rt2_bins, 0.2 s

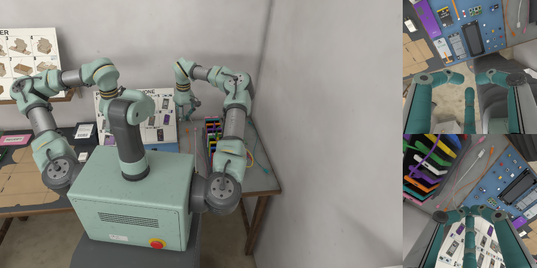R 557 -23 276, 0 -1 -100, -36 93 0, 5, tips 0 -9 147, 10 4 146, -10 6 147. L 339 191 359, 0 -1 -100, 42 -91 1, 22, tips 0 19 133, 17 -10 132, -16 -10 132. Base. Camera -381 -205 1002, 75 8 -66, 12 -99 2

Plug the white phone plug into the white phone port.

0 137 131 112 128 128 128 253 128 128 128 128 128 128 128 128 128 128 128 128 128 128 128 216 128 128 128 128 128 128 128 128 128 128 128 128
